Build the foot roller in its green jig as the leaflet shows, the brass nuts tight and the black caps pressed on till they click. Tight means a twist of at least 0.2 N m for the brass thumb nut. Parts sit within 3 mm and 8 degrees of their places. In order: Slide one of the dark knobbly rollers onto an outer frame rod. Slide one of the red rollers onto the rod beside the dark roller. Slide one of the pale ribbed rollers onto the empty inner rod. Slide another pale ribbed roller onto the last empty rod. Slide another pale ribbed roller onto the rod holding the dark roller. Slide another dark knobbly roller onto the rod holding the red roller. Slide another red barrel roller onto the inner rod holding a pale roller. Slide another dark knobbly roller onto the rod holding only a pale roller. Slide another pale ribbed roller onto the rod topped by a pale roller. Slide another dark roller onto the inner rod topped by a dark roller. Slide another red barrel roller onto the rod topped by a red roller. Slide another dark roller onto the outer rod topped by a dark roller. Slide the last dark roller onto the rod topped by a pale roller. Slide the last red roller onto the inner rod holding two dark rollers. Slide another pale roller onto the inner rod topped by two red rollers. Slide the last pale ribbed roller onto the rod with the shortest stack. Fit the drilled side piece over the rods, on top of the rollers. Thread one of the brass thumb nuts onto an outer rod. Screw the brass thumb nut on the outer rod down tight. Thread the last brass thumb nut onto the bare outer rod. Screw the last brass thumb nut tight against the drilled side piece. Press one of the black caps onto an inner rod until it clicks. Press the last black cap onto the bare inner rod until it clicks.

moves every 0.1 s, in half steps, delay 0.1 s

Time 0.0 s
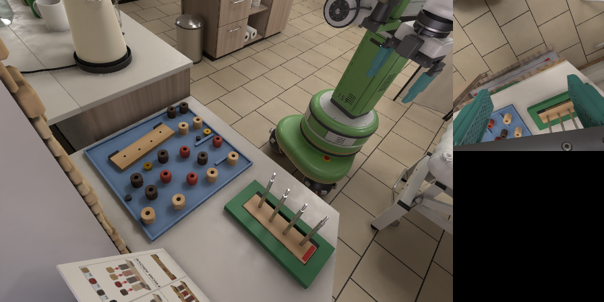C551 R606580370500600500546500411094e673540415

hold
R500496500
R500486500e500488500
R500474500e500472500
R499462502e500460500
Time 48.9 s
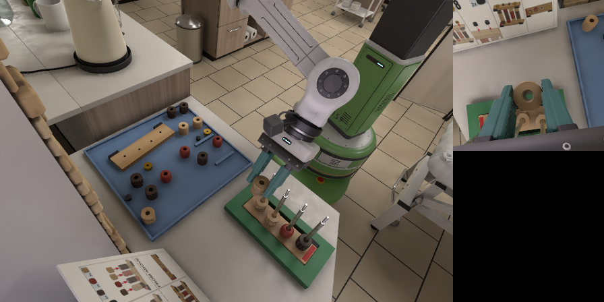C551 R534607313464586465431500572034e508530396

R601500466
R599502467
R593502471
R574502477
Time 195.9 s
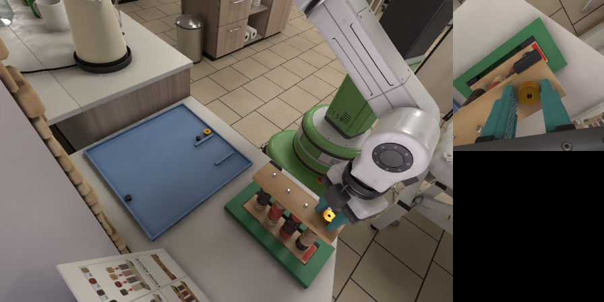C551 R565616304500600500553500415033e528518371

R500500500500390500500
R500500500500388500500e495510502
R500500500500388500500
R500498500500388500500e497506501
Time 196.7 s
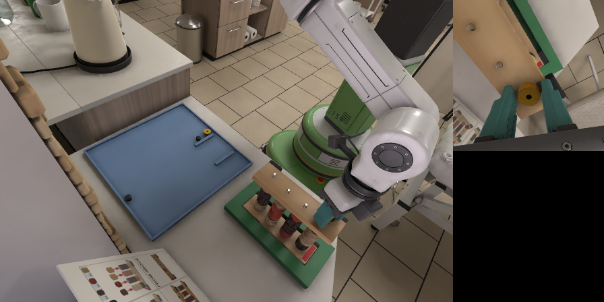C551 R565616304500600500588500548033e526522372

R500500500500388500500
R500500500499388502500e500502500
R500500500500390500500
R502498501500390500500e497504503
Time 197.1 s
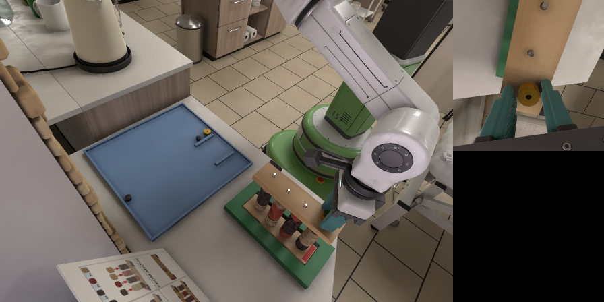C551 R565616303500600500514500599033e526524372

R499500502500390500500
R500498500500388500500e500502500
R500500500500388500500
R500498500500388500500e500500500
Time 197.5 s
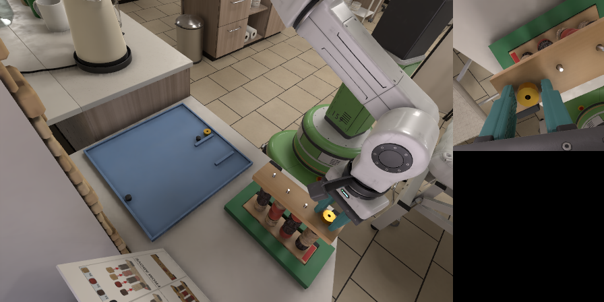C551 R565616304500600500446500584033e525525372

R499500502500390500500
R500500500500390500500e497506503
R500500500500392500500e497506503
R500498500500410500500
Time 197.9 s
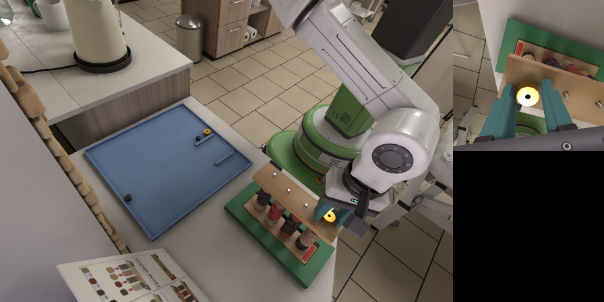C551 R565616304500600500402500519033e525526373

R500500500500436500500e499498502
R500500500500466500500
R502498501500488500500
hold
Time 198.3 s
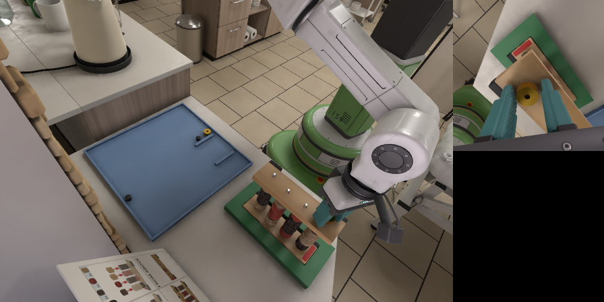C551 R565616303500600500405500470033e525526372

R500500500500500500480
hold
hold
hold
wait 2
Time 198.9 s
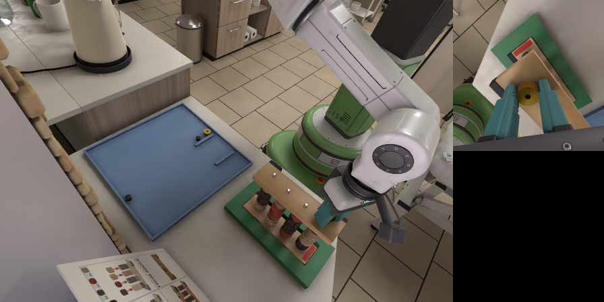C551 R566616303500600501405500469024e525527372

hold
hold
R500498500500546500500
R500498500500590500500e500498500
R500498500500610500500
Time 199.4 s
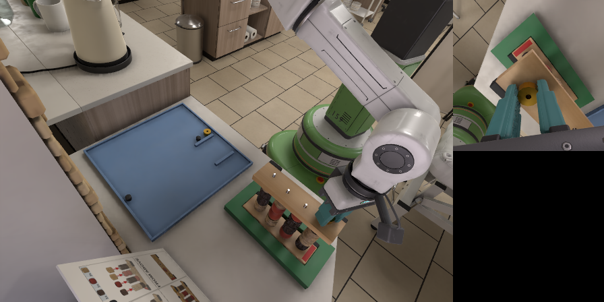C551 R566616303500600500402500481024e525527373

R500498500500610500500e503490499
R498498499500612500500
R500498500500612500500e503490499
R500498500499612502500
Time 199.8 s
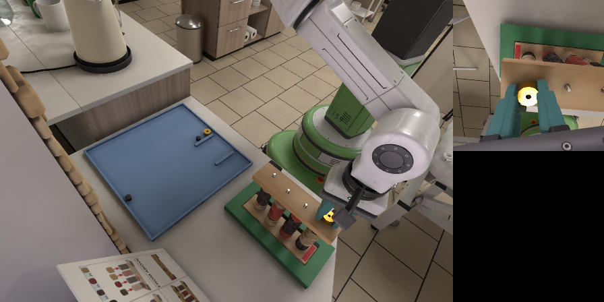C551 R566616303501600500418500558024e525526372

R500498500499610502500e503492499
R498498499500612500500
R497498501500612500500e503490499
R499498502500612500500
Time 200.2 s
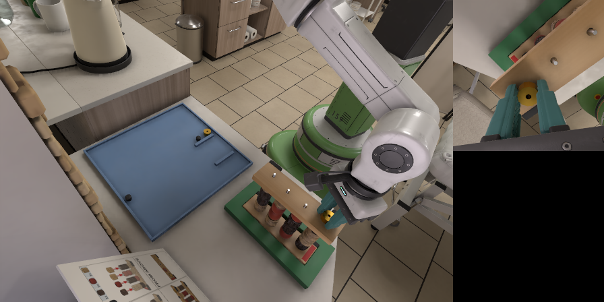C551 R566616303500600500486500599024e525525372

R499498502500610500500e503490499
R499498502500610500500
R499498502500612500500e506488496
R499498502500612500500
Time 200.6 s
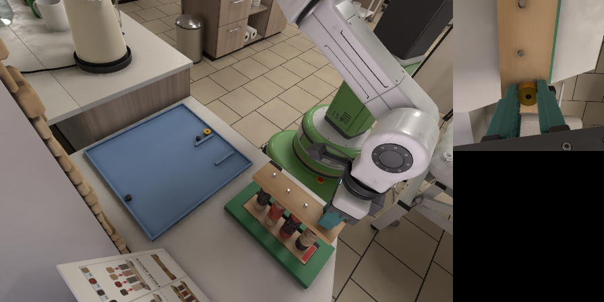C551 R565616303500600500570500571024e526523372

R499498502500612500500e506490496
R499498502500612500500
R499498502500610500500e506490496
R499498502500610500500
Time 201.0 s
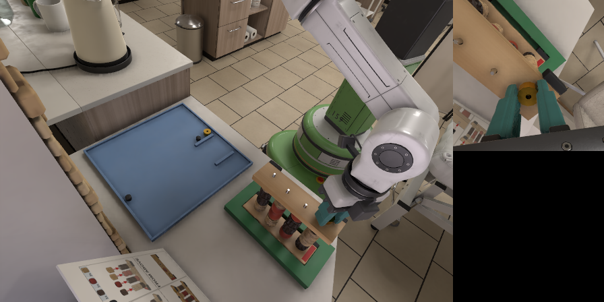C551 R565616303500600500600500508024e527521371

R499498502500612500500e508486494
R499498502500612500500
R499498502500612500500e508488494
R499498502500612500500
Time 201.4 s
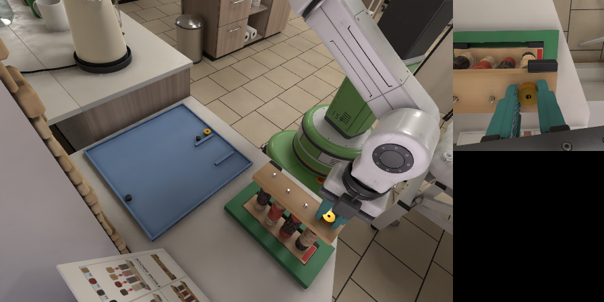C551 R565617303500600500574500433024e528519371

R499498502500610500500e508486496
R499498502500610500500
R499498502500608500500e508484496
R499498502500590500500
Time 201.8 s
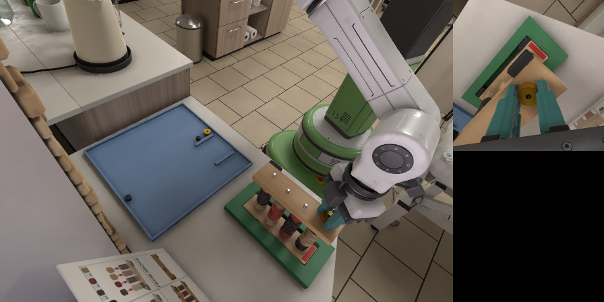C551 R565617303500600500503500400024e529517370

R499498502500564500510
R499498502500534500506
R499498502500512500500
hold
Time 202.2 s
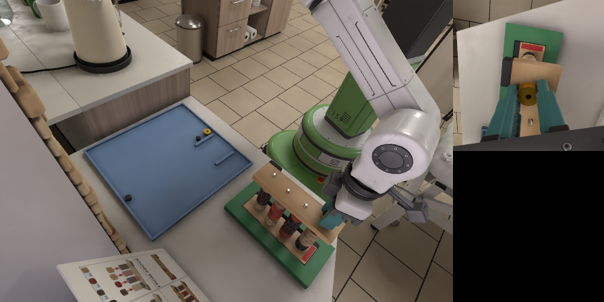C551 R565617303500600500455500411024e530516369

R502498501500492500500
R502498501500454500500e500500500
R502500501500414500503
R500500500500392500500e496512501
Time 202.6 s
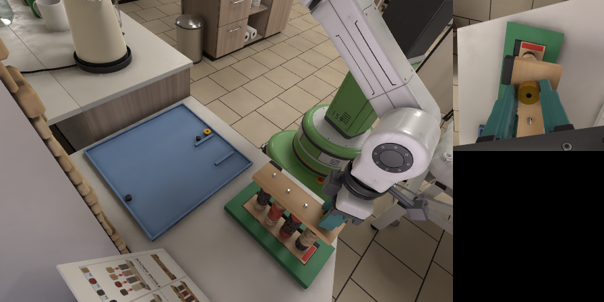C551 R565616304500600500466500406030e530516370

R500500500500388500500
R500498500500388500500e495510502
R500500500500388500500
R502500501500388500500e495510502
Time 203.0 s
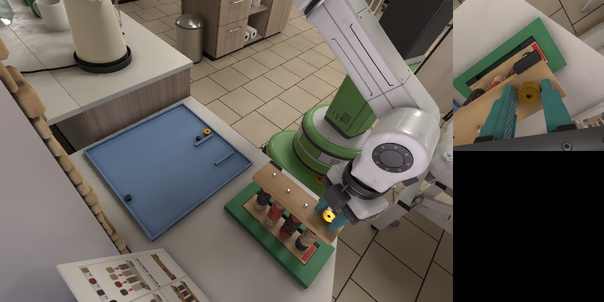C551 R565616303500600500544500410033e528518370

R499500502500388500500
R500498500500388500500e498508499
R500498500500388500500
R502498501500388500500e498508499
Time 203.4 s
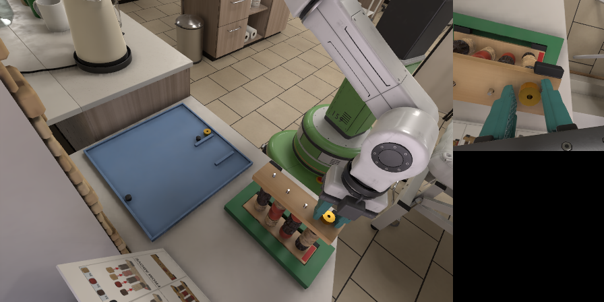C551 R565616304500600500596500471033e527520371

R500500500500388500500
R500500500500388500500e498508499
R500500500499388502500
R500498500499388502500e497504503
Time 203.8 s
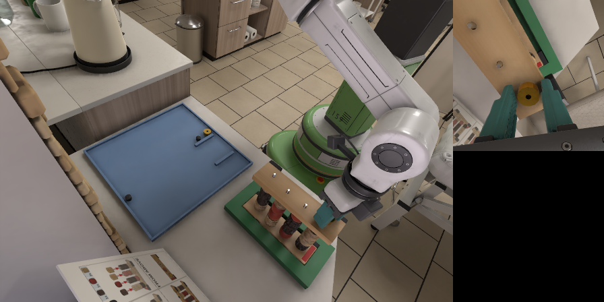C551 R565616303500600500581500559033e526523372

R502500501500388500500
R500500500500388500500e497504503
R500500500500388500500
R500498500500388500500e501504498
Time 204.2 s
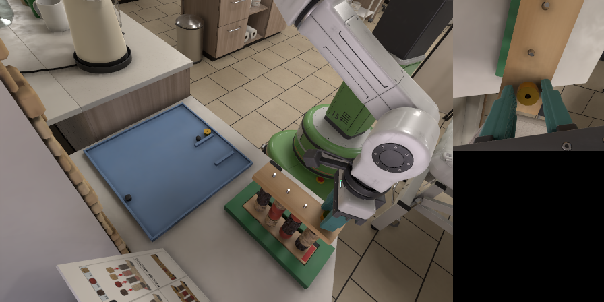C551 R565616303500600500512500599033e525524372

R499500502500390500500
R500498500500390500500e500502500
R500500500500392500500
R500500500500410500500e501504498
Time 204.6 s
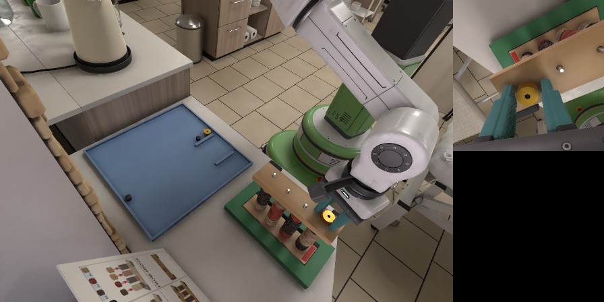C551 R565616303500600500436500577033e525526372

R499500502500434500500
R502498501500464500500
hold
hold
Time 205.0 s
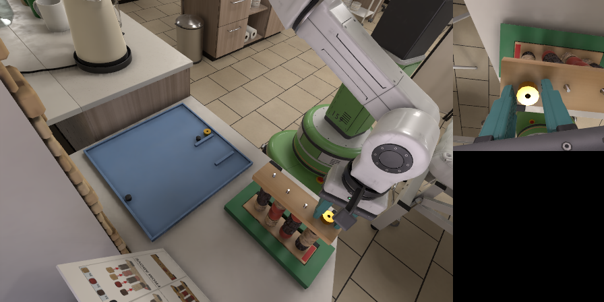C551 R565616304500600500411500546033e525526372

R500500500500500500480
hold
hold
hold
hold
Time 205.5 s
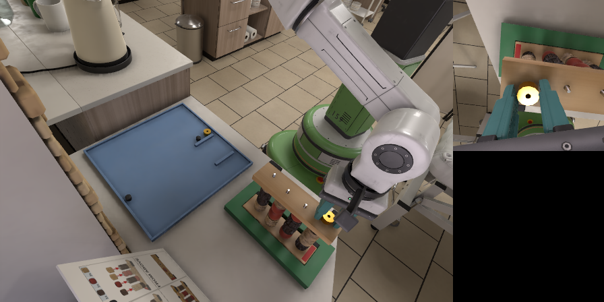C551 R565616303500600500411500545025e525526372

hold
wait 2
R500500500500544500500e499496502
R500500500500586500500
R500500500500602500500e503492499
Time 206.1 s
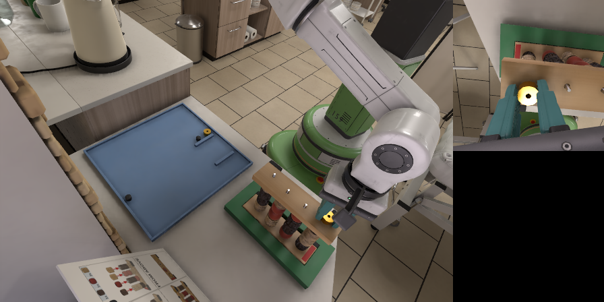C551 R566616303501600500417500555024e525526372

R499500502499604502500
R499500502499604502500e503492499
R499500502500604500500
R499500502500606500500e503490499
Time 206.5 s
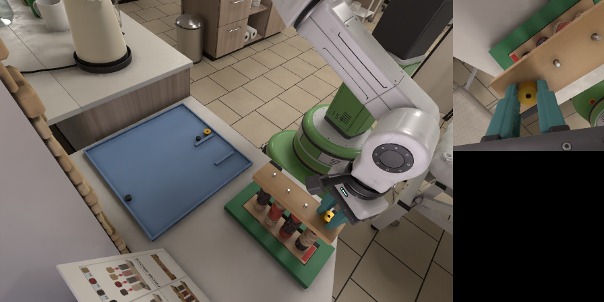C551 R566616303500600500477500597024e525525372

R499500502500606500500
R499500502500604500500e503492499
R499500502500604500500
R499500502500604500500e503492499
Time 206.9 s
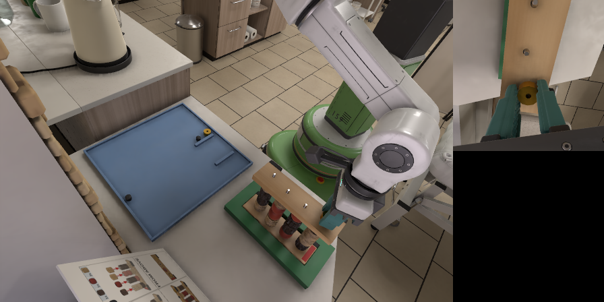C551 R566616303500600500559500581024e526523372

R499500502500604500500
R499500502500604500500e506490496
R499500502500604500500
R499500502500606500500e505488498
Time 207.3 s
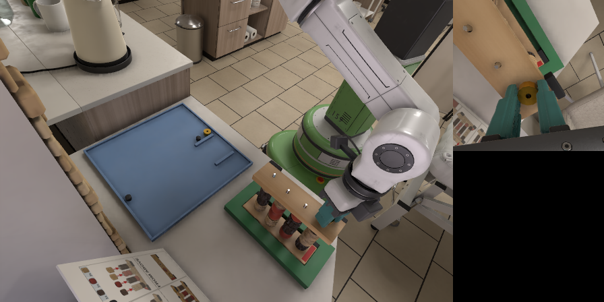C551 R565617303500600500596500527024e527522371

R499500502500602500500
R499500502500584500500
R499500502500560500500e503494499
R499500502500534500500
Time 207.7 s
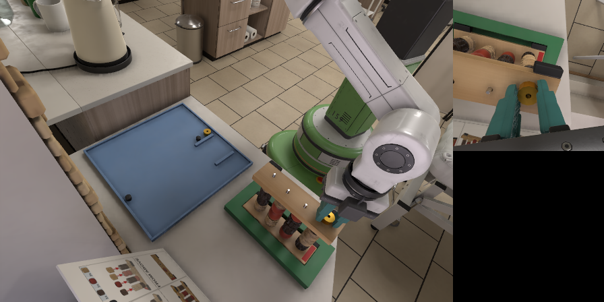C551 R565617303500600500591500458024e527521371

hold
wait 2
R499500502500502500512
hold
hold
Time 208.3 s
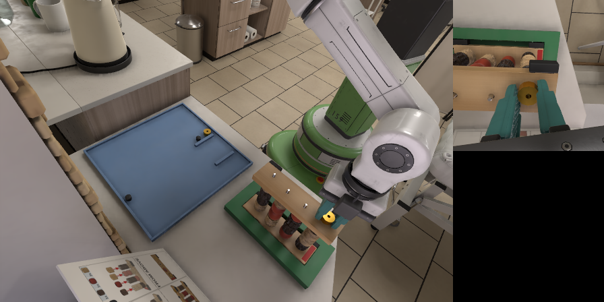C551 R565617303500600500584500445024e528520371

hold
hold
hold
R502484501
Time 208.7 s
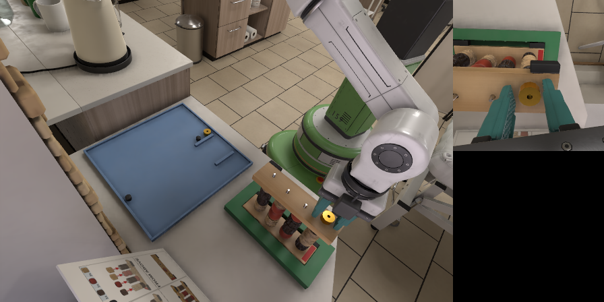C551 R565617304500600500583500445036e527520371

R502462501
R495446507500498500503
R487444519e489456524
R475454536500490500500
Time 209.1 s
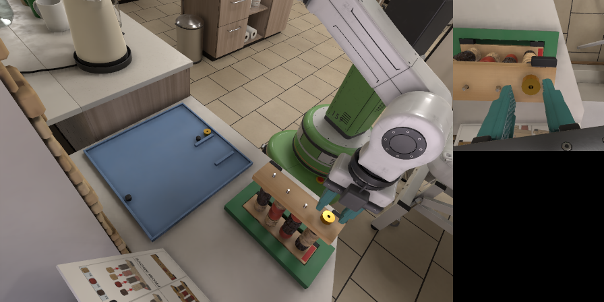C551 R565609305500600500584500445036e527516373

R463474557502478501500
R451490574502470501500e453478568
R444496586500466500500e451476580
R439500595501466498500e441496596
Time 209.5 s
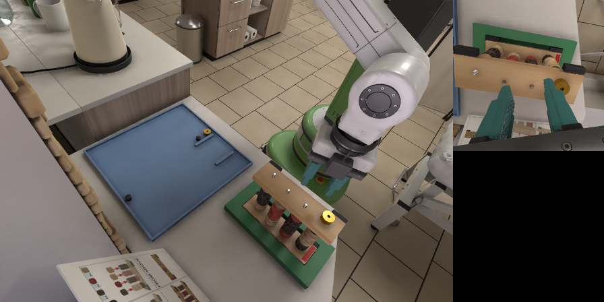C551 R555604320499600500593500463039e517508388

R436502596501466498500e441514602
R437508595502468501500
R440516593502468501500
R440526593500468500500e469502595
